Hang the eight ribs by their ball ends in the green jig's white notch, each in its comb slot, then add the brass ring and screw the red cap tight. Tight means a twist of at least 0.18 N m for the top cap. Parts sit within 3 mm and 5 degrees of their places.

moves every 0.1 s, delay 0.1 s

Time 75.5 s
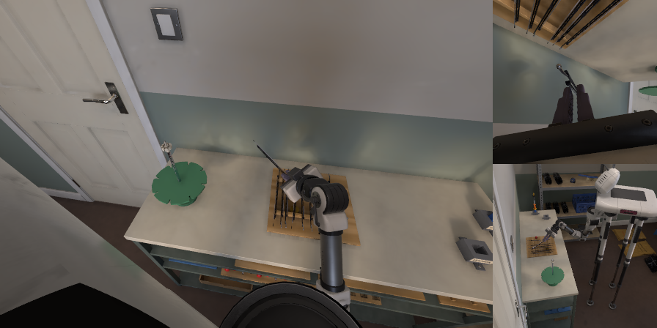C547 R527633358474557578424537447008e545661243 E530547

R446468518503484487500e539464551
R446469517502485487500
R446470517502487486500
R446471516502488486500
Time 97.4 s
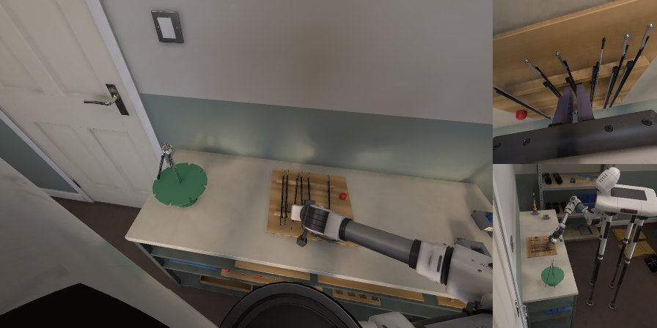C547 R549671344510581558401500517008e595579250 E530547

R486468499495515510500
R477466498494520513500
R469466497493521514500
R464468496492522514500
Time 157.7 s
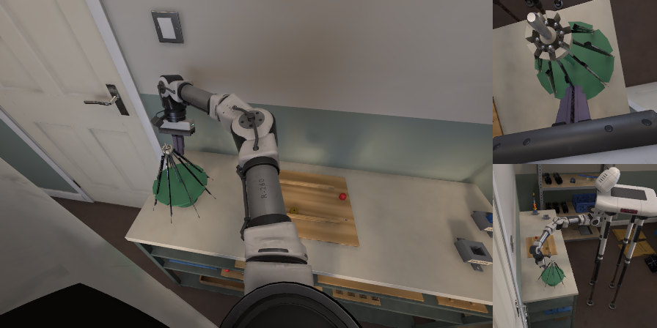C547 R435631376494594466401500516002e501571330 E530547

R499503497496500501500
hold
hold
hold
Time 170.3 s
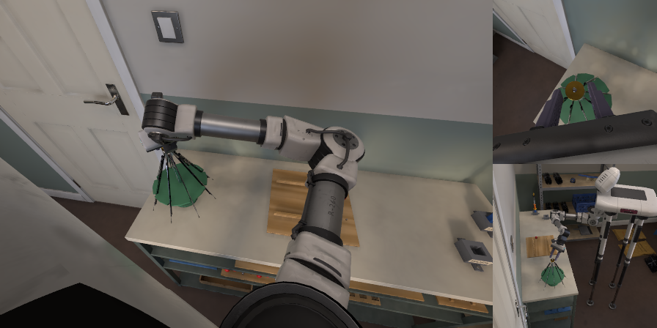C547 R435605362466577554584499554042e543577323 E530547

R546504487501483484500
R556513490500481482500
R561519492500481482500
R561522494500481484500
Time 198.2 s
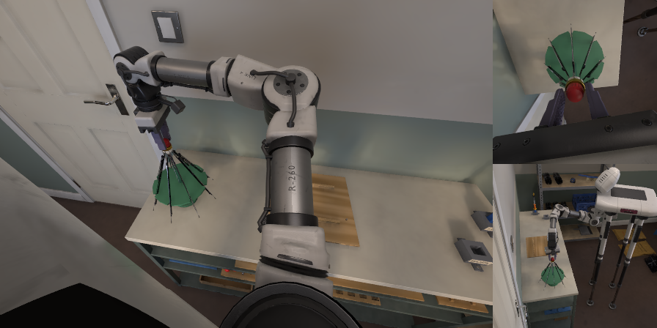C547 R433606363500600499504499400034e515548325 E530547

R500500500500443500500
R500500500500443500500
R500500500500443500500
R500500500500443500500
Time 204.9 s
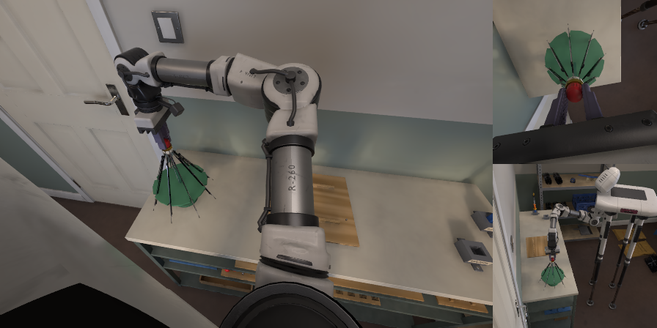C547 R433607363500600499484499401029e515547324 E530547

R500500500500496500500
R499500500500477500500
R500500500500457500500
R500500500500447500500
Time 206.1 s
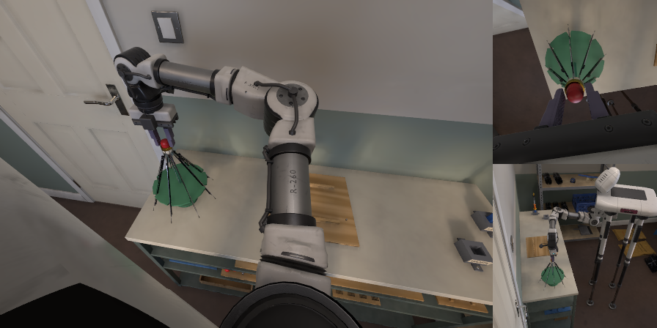C547 R433606363500600499600500498034e516556327 E530547

R500500500500445500500
R500500499500445500500
R500500500500449500500
R500500500499468500500
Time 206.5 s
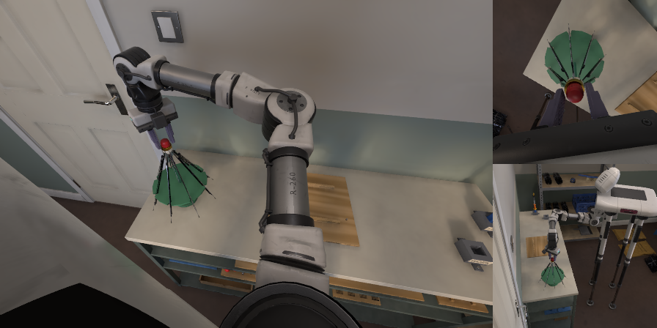C547 R433606363500600499570500571034e516559328 E530547

R500500500499488500500
hold
hold
hold
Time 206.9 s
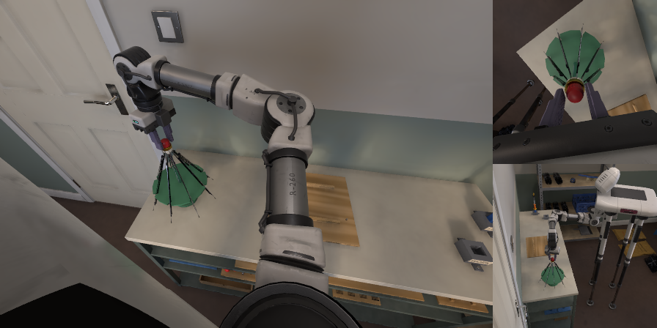C547 R433606363500600499547501588034e516560328 E530547

hold
R500500500500500500466
hold
hold
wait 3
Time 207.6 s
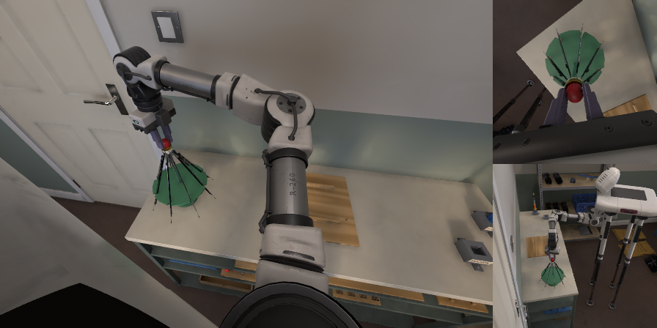C547 R433606363500600499547501588025e516560328 E530547

R499501500500510500500
R499501500501527500500
R499501500501540500500
R500501500501545500500
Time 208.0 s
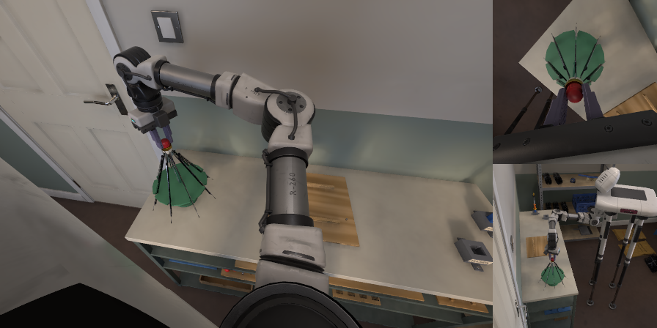C547 R433606363500600499568501573025e516559328 E530547

R500501500500545500500
R500501500500545500500
R499501500500540500500
R499501500500532500500
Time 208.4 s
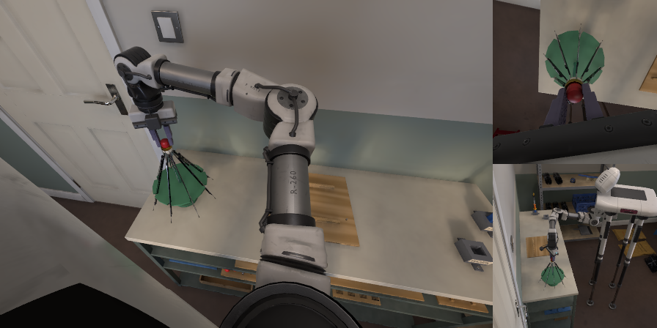C547 R433606363500600499599501516025e516557327 E530547

R499501500500526500500
R499501500500524499500
R500501500500524499500
R499501500500524500500e500500500
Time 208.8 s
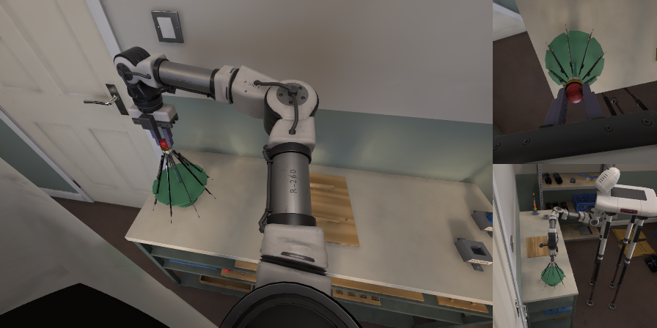C547 R433606363500600499597500477025e516554327 E530547

R499501500500523500500
R499501500500523500500
R499501500500524500500
R499501500500525500500
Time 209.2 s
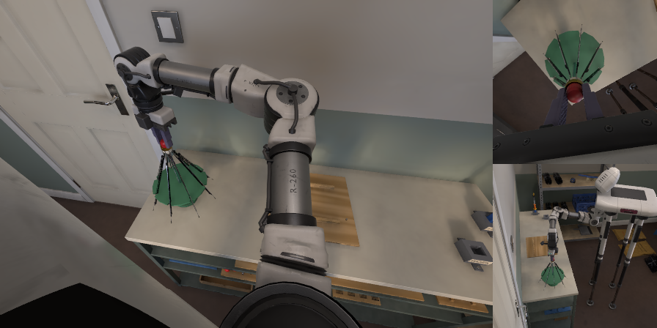C547 R433606363500600499584500446025e516554327 E530547

R500500501500491500500
hold
hold
hold
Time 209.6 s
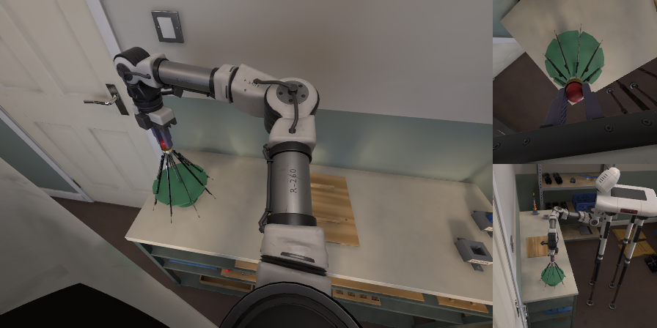C547 R433607363500600499586500449025e516553326 E530547

hold
R500500501500507500500
R500500501500514500500
R500500501500518500500
R500500501500517500500
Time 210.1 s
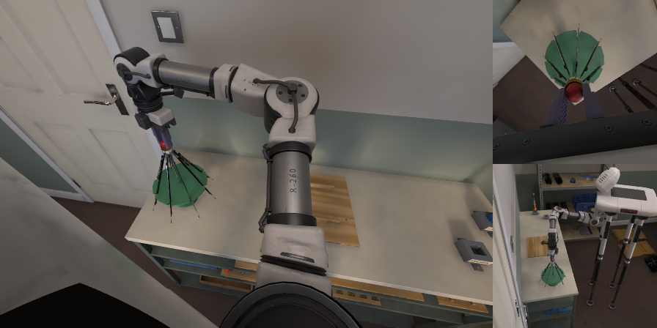C547 R433607363500600499581500441025e516553326 E530547

R500500501500511500500
hold
hold
R499500500501507500500
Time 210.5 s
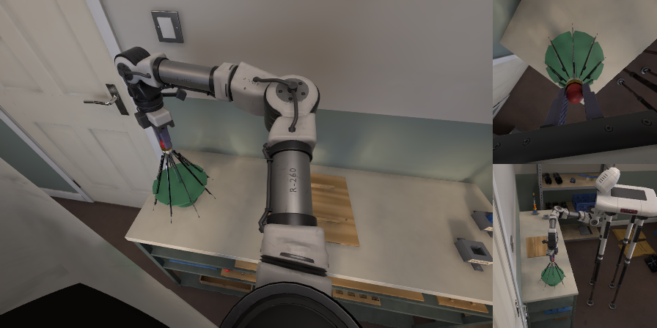C547 R433607363500600499570499429024e516552326 E530547

R499500500501513500500
R499500500500511500500
hold
hold
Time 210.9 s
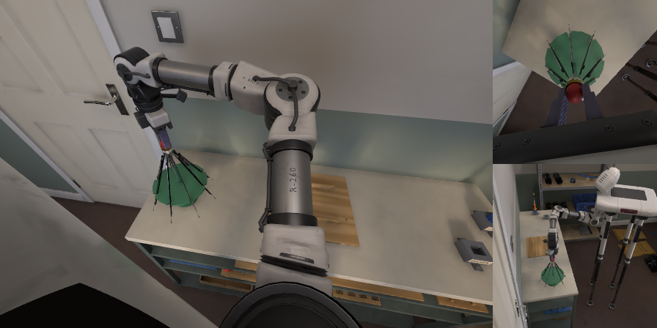C547 R433607363500600499562500421024e516551326 E530547

R500500501500500500536
hold
hold
hold
hold
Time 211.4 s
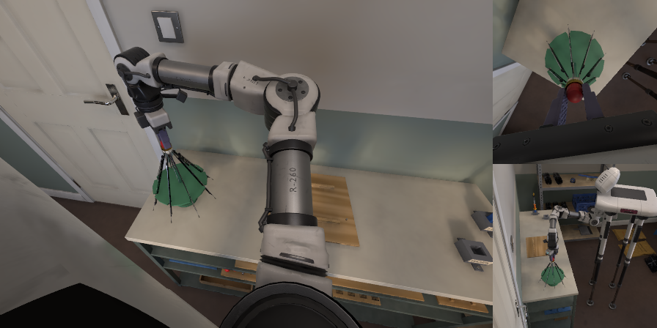C547 R433607363500600499561500421032e516551326 E530547

hold
hold
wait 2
R500495500
R500487499
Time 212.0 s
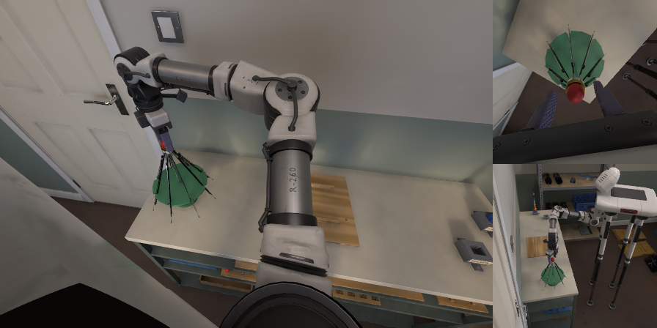C547 R433607363500600499561500421060e516551326 E530547

R501474498
R502465496
R505460492
R508460487
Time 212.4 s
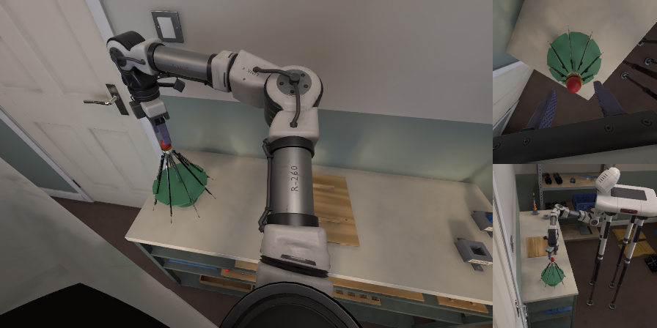C547 R434597362500600499561500421060e516547324 E530547

R509465485
R508472485e508493496
R506482489e507503500
R504490493e504505502
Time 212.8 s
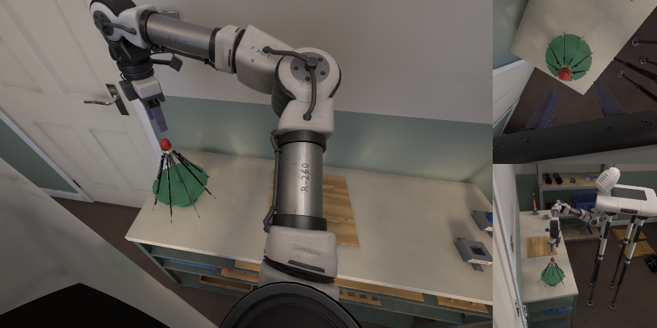C547 R437582357500600500561500421060e519540321 E530547

R502496497e502503501
R501499499
hold
hold
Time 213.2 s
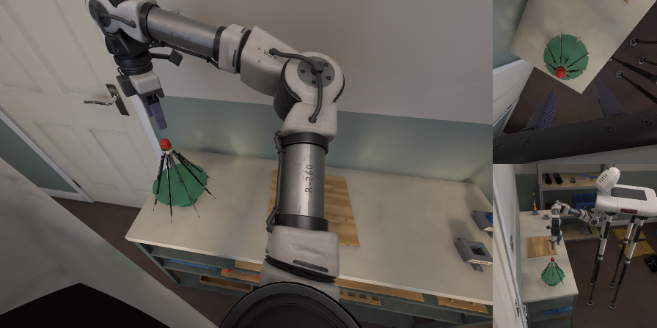C547 R438579355500600499561500421060e520542321 E530547

hold
hold
hold
hold
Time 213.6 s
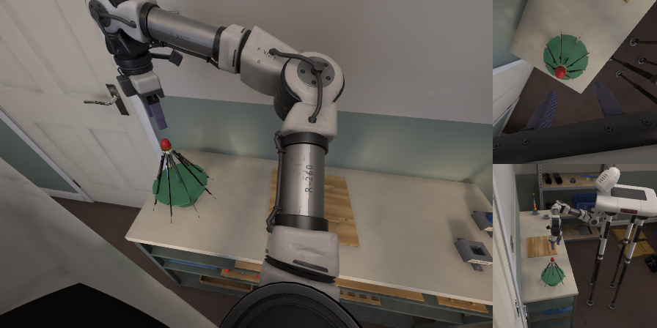C547 R438579355500600499561499421060e520542321 E530547

hold
hold
hold
hold
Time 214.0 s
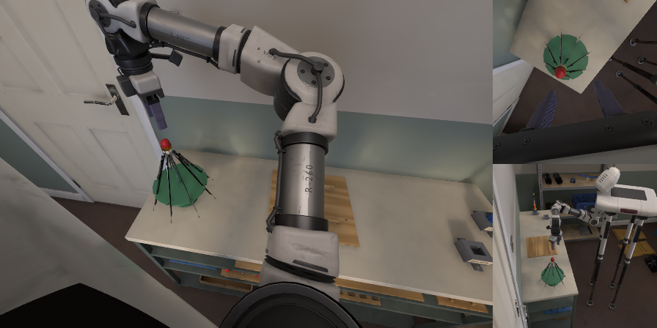C547 R438579355500600499561499421060e520542321 E530547

done
